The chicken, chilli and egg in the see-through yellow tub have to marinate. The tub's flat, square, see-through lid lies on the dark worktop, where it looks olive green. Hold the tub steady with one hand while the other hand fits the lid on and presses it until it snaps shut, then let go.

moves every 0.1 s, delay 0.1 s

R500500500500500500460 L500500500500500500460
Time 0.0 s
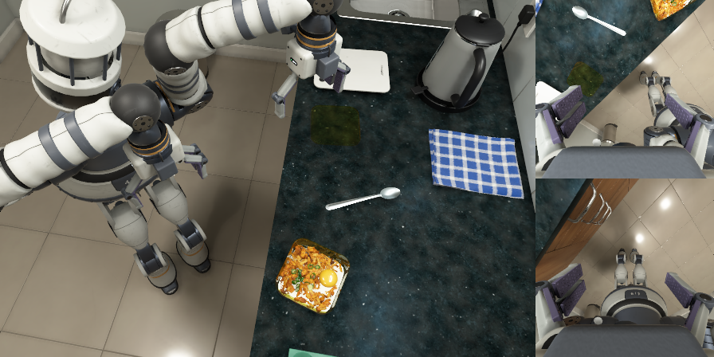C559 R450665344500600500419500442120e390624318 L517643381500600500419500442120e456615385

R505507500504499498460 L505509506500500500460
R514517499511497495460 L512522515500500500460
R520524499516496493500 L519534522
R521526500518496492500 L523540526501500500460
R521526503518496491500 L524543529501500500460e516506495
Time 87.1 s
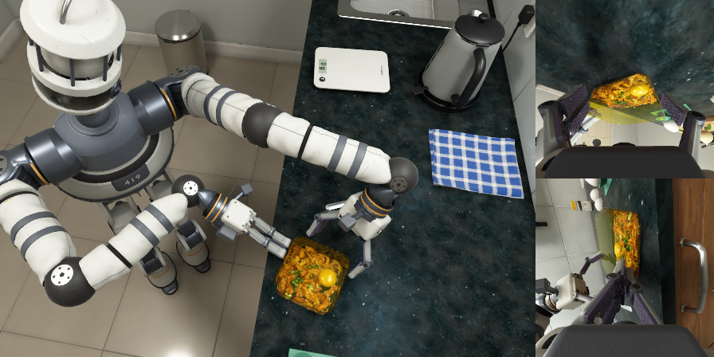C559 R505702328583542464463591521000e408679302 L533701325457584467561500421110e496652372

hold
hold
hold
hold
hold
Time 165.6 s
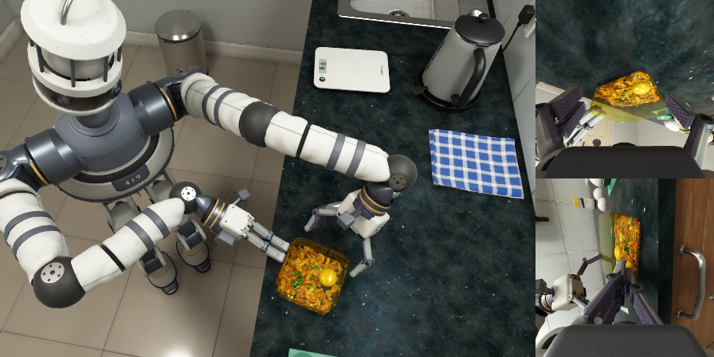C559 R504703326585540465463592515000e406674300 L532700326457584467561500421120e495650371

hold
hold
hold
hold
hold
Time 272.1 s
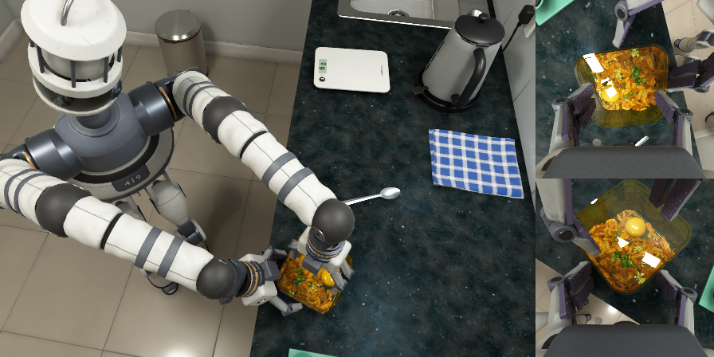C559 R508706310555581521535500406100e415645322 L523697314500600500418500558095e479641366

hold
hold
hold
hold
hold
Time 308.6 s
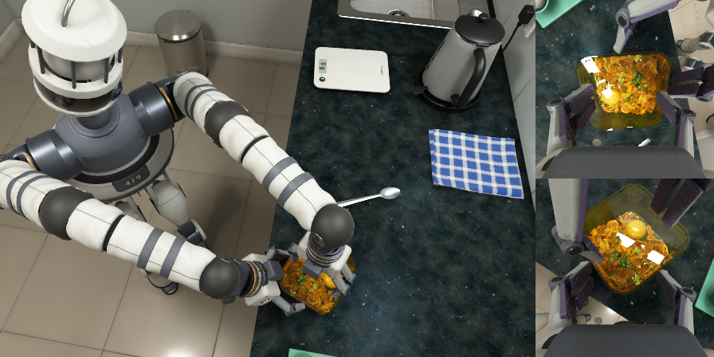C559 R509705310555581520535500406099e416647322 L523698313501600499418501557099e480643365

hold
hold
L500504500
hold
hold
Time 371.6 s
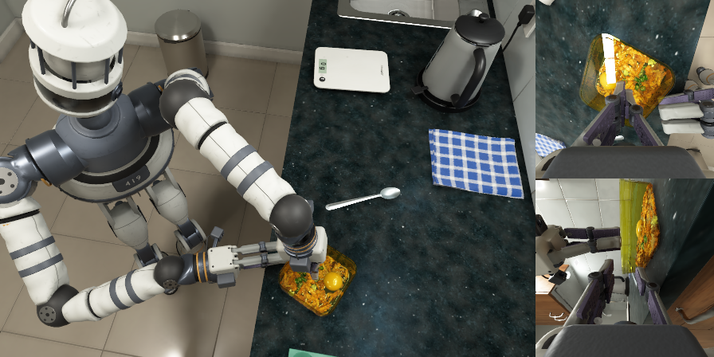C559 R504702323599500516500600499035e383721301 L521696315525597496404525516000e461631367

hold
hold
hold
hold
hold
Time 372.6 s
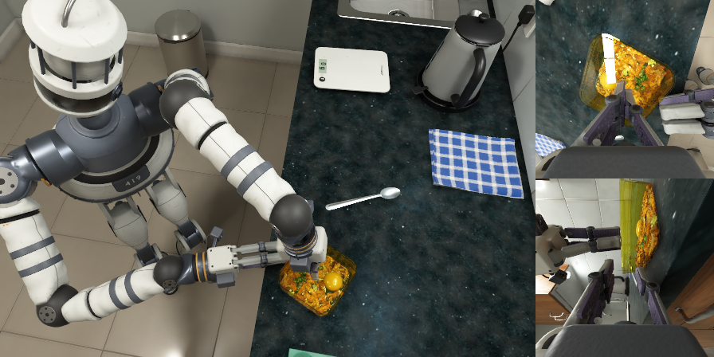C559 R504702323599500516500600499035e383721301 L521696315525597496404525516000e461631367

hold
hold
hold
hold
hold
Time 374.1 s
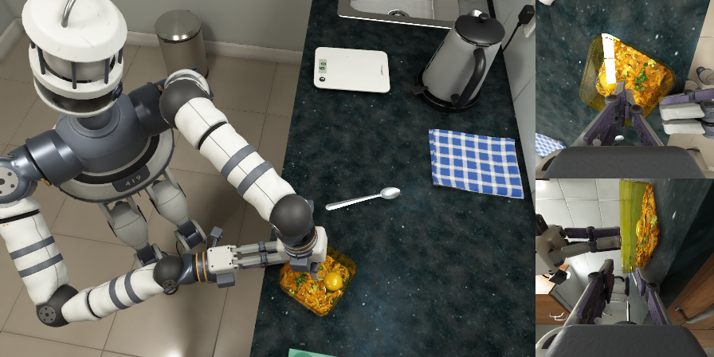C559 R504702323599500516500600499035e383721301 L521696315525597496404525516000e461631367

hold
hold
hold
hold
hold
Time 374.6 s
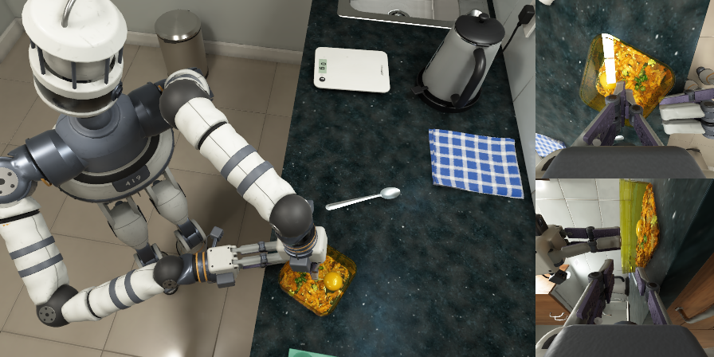C559 R504702323599500516500600499035e383721301 L521696315525597496404525516000e461631367

hold
hold
hold
hold
hold
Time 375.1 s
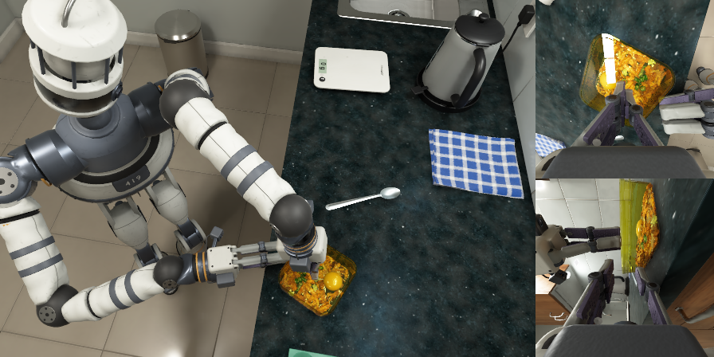C559 R504702323599500516500600499035e383721301 L521696315525597496404525516000e461631367

hold
hold
hold
hold
hold
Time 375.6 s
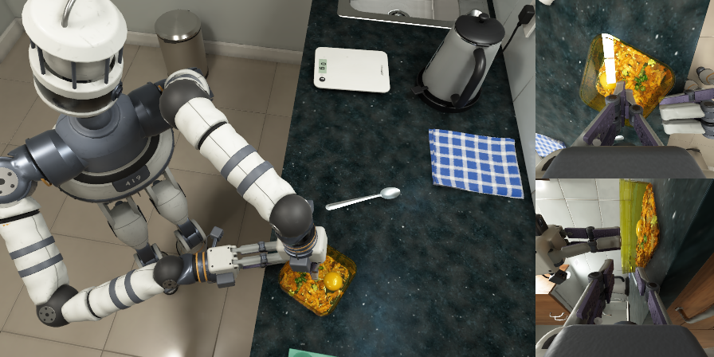C559 R504702323599500516500600499035e383721301 L521696315525597496404525516000e461631367

hold
hold
hold
hold
hold
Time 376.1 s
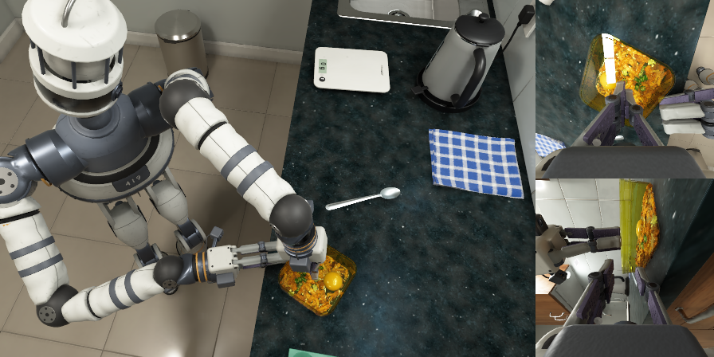C559 R504702323599500516500600499035e383721301 L521696315525597496404525516000e461631367

hold
hold
hold
hold
hold
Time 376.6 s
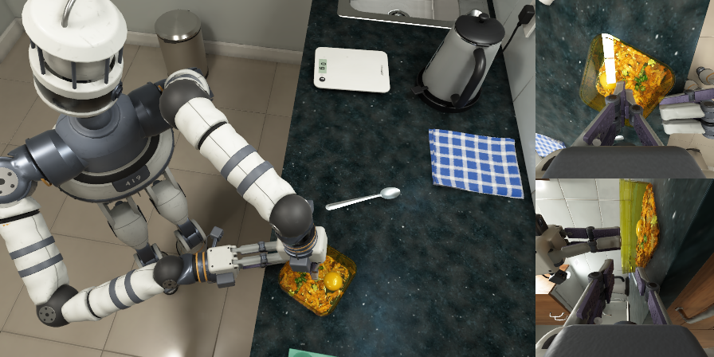C559 R504702323599500516500600499035e383721301 L521696315525597496404525516000e461631367

hold
hold
hold
hold
hold
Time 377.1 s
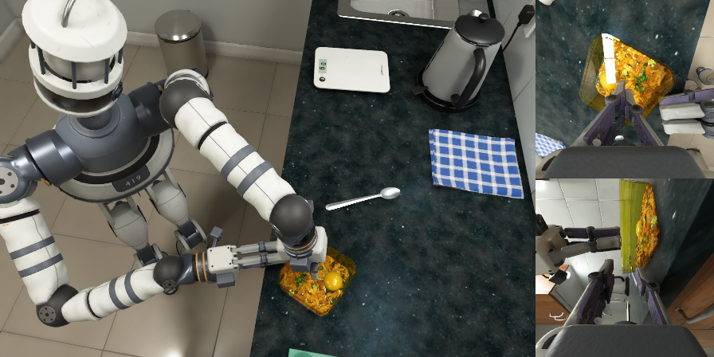C559 R504702323599500516500600499035e383721301 L521696315525597496404525516000e461631367

hold
hold
L502497499
L504493497500501500500
L510492494500504499500e515501503
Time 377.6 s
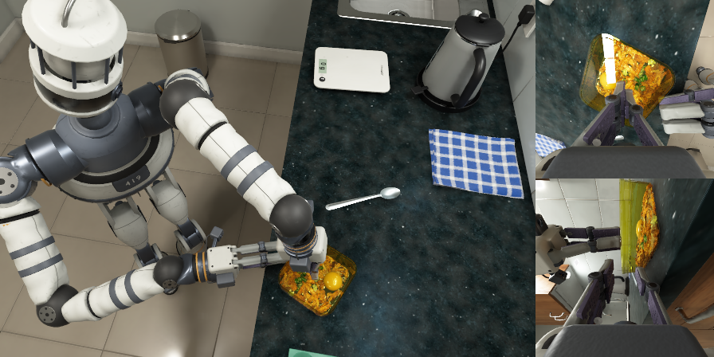C559 R504702323599500516500600500035e383721301 L521695315524597496404525516000e462631367

L515495490499508498500
L518498488499510498500
L518498487499510498500
L518499487499510498500
L519500486499510498500
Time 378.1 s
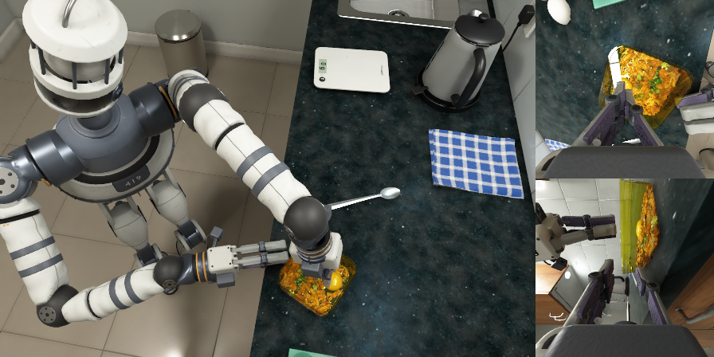C559 R504702323599500516500600499035e383721301 L529693309526596492408527529000e472636366

L520501486499510498500
L519501486498510497500
L516501488498511497500
L513501490498511497500
L512502491499510497500
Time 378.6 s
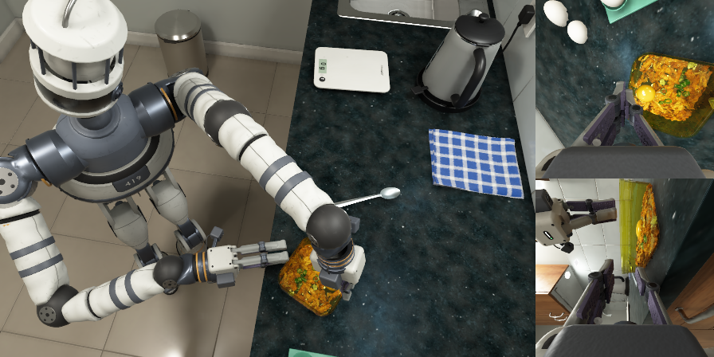C559 R504702323599500516500600499035e383721301 L538693303527595485416531545000e481644365

L511503493499509498500
L506506495499506499500
L502509498
L499509500
L499508501
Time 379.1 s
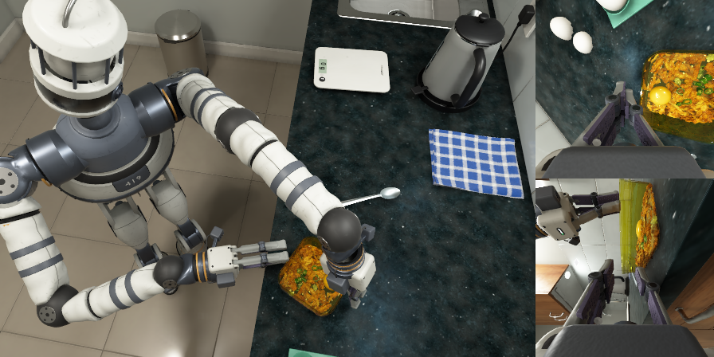C559 R504702323599500516500600499035e383721301 L541696301528594481422533553000e484646365

L499505501
hold
hold
hold
hold
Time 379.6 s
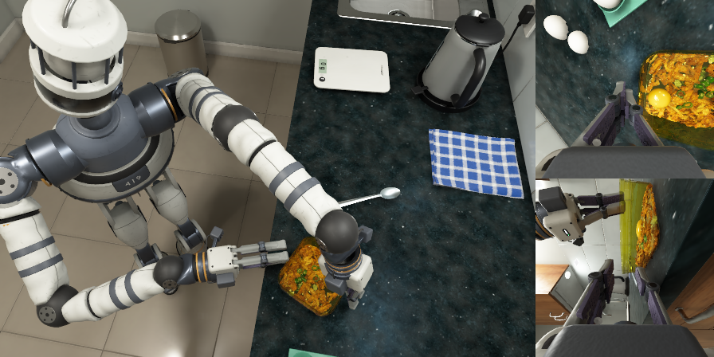C559 R504702323599500516500600499035e383721301 L541697301528594481422534553000e483645365

hold
hold
hold
L498500501
L496500503
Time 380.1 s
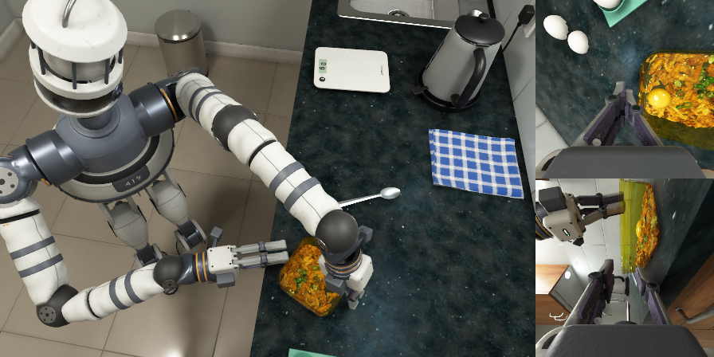C559 R504702323599500516500600500035e383721301 L541697301528594481422534553000e483645365

L495499503
L495500504
L495500503
L495500504
L495500504
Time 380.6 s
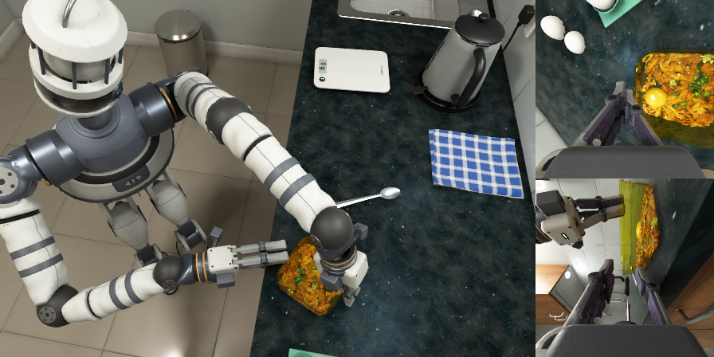C559 R504702323599500516500600500035e383721301 L538697303528594481422534553000e480640366

L494500504
R500500500 L500500500500500500500
hold
L502501499
hold
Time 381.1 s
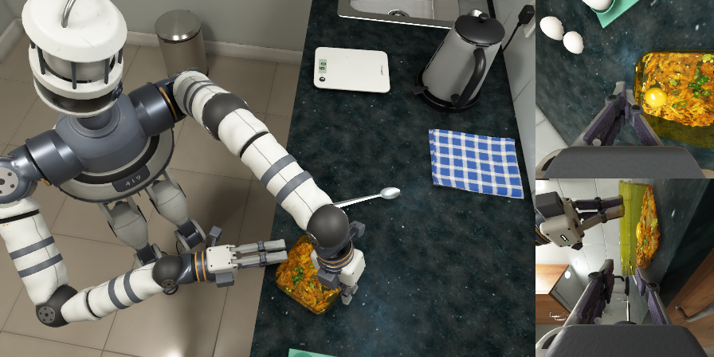C559 R503702324599500516500600500035e383722301 L538697303528594480423535553000e479640367

hold
hold
hold
hold
hold
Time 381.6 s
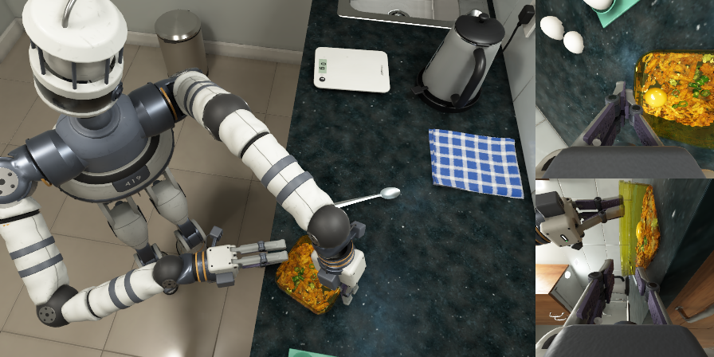C559 R503702324599500516500600500035e383722301 L538697303528594480423534553000e479640367

hold
hold
hold
hold
hold
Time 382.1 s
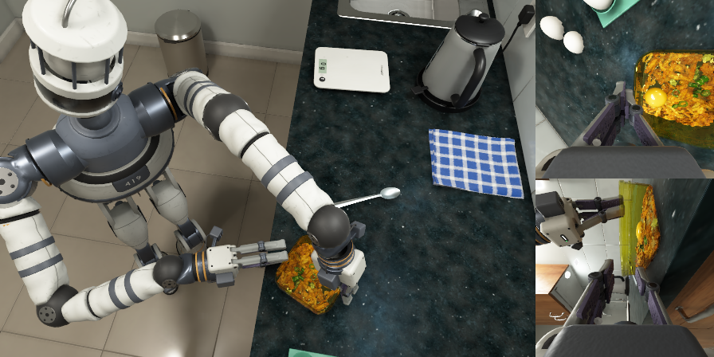C559 R503702324599500516500600500035e383722301 L538697303528594480423534553000e479640367

hold
hold
hold
hold
hold
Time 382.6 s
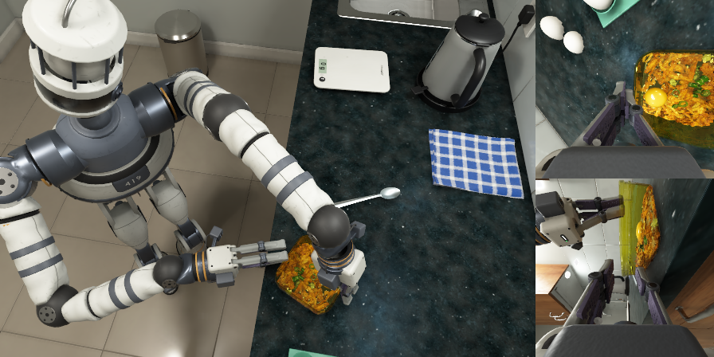C559 R503702324599500516500600500035e383722301 L538697303528594480423534553000e479640367

hold
hold
hold
hold
hold
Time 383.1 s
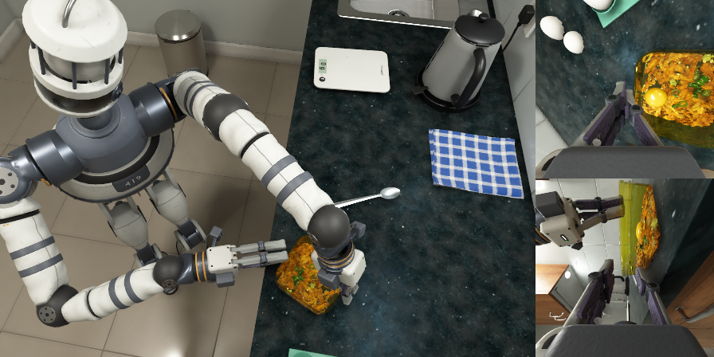C559 R503702324599500516500600500035e383722301 L538697303528594481423534553000e479640367

L500499499501500501500
L501497499
L500494499
L497492501
L495494502
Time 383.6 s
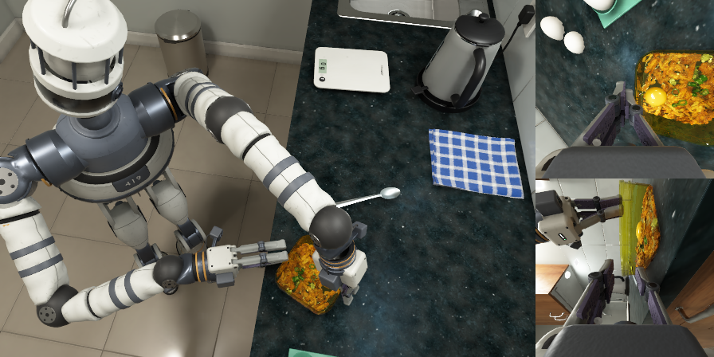C559 R503702323599500516500600500035e383722301 L538696303527594481422533553000e480640366

L494499504
L496502503
L498503501
L500505499
L500506499
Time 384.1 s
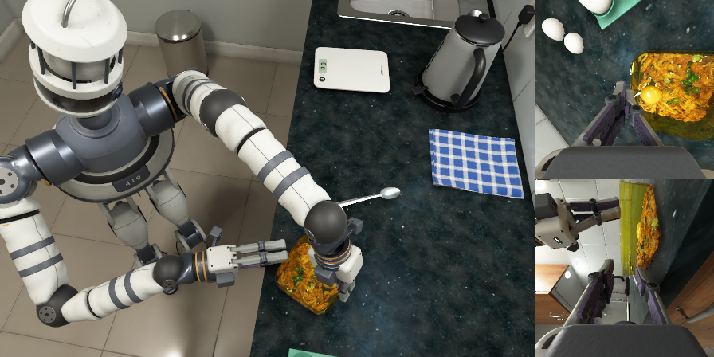C559 R503702324599500516500600499035e383722301 L536695304528594481422534553000e478638367

hold
hold
hold
hold
hold
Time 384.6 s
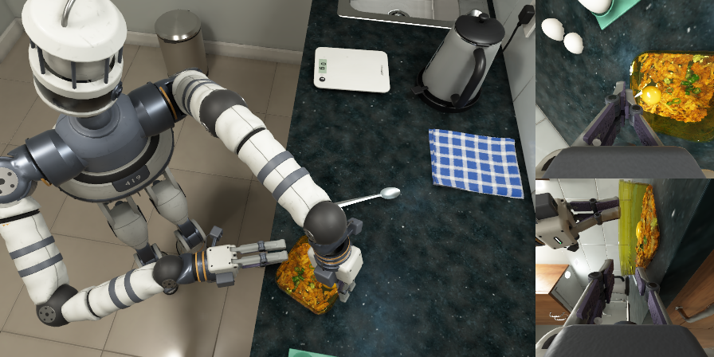C559 R503702324599500516500600500035e383722301 L536695304528594481422534553000e478638367

hold
hold
hold
hold
hold
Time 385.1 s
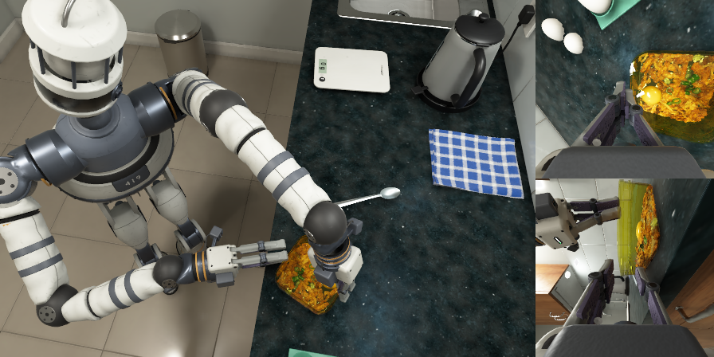C559 R503702324599500516500600500035e383722301 L536695304528594481422534553000e478638367

hold
hold
hold
hold
hold
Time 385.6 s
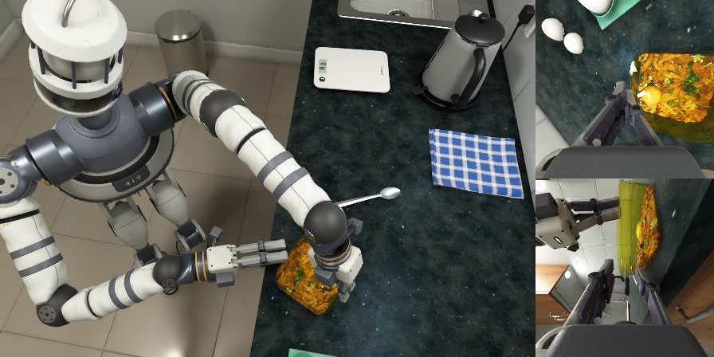C559 R503702324599500516500600499035e383722301 L536695304528594481422534553000e478638367

hold
hold
hold
hold
hold
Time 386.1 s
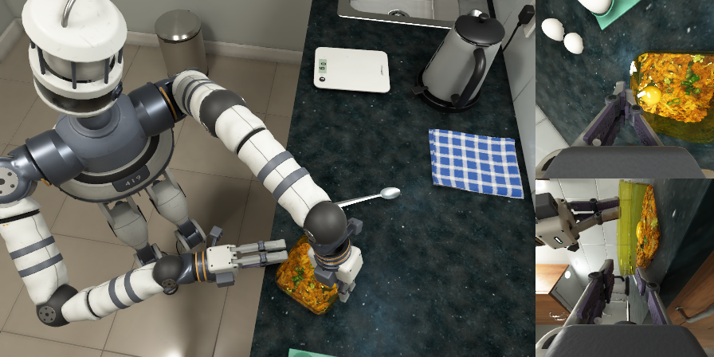C559 R503702324599500516500600499035e383722301 L536695304528594481422534553000e478638367

hold
hold
hold
hold
hold
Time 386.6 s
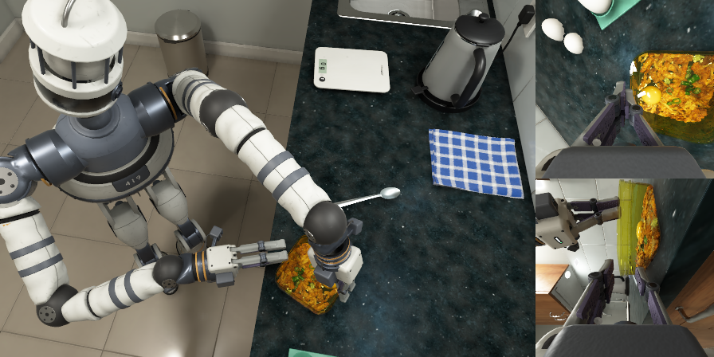C559 R503702324599500516500600499035e383722301 L536695304528594481422534553000e478638367

hold
hold
hold
hold
hold
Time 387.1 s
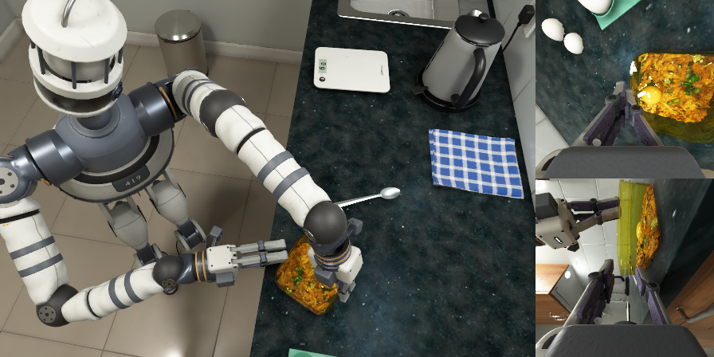C559 R503702324599500516500600499035e383722301 L536695304528594481422534553000e478638367

hold
hold
hold
hold
hold
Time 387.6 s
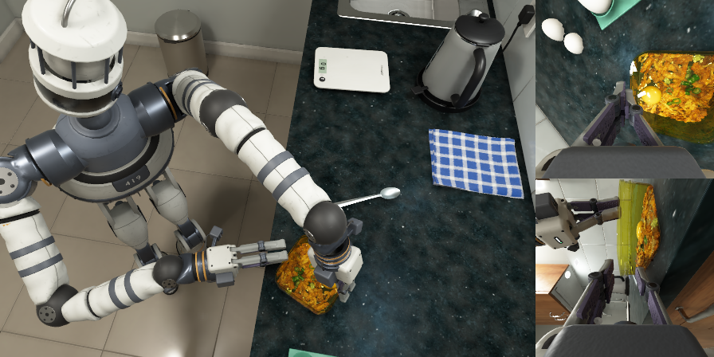C559 R503702324599500516500600499035e383722301 L536695304528594481422534553000e478638367

hold
hold
hold
hold
hold
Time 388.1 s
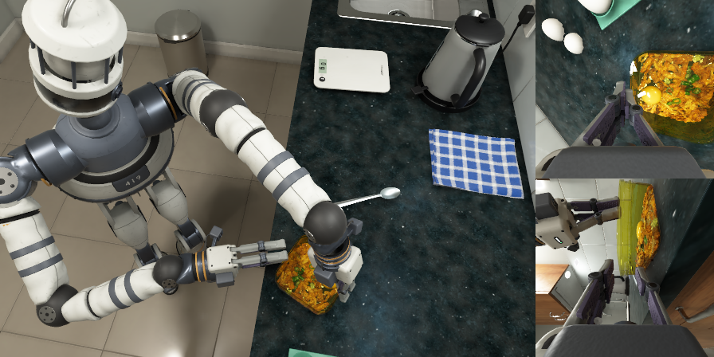C559 R503702324599500516500600499035e383722301 L536695304528594481422534553000e478638367

hold
hold
hold
hold
hold
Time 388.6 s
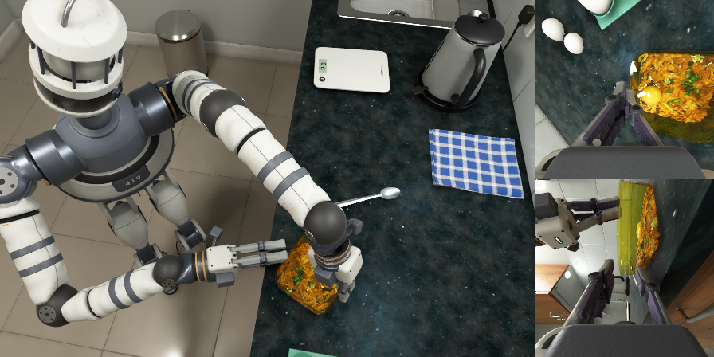C559 R503702324599500516500600499035e383722301 L536695304528594481422534553000e478638367

hold
hold
hold
hold
hold
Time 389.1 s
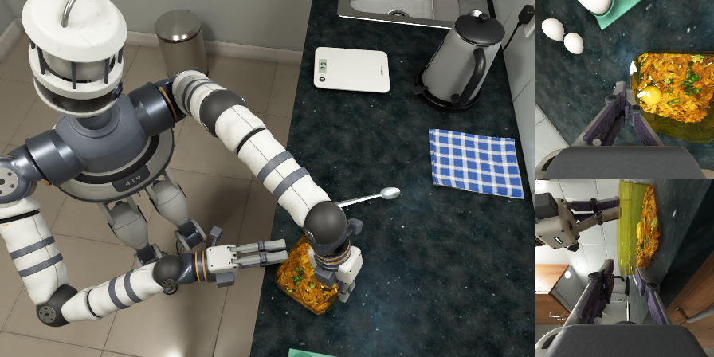C559 R503702324599500516500600499035e383722301 L536695304528594481422534553000e478638367

hold
hold
hold
hold
hold
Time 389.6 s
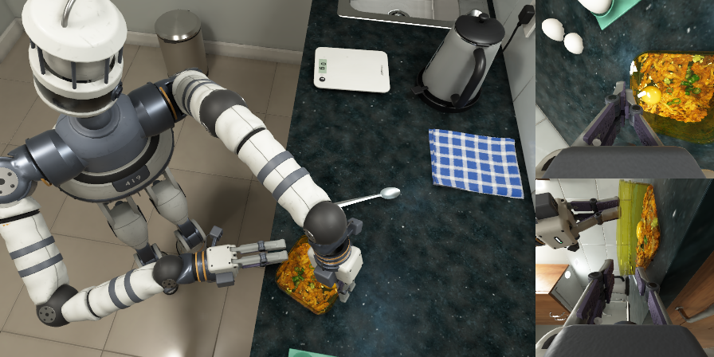C559 R503702324599500516500600499035e383722301 L536695304528594481422534553000e478638367

hold
hold
hold
hold
hold
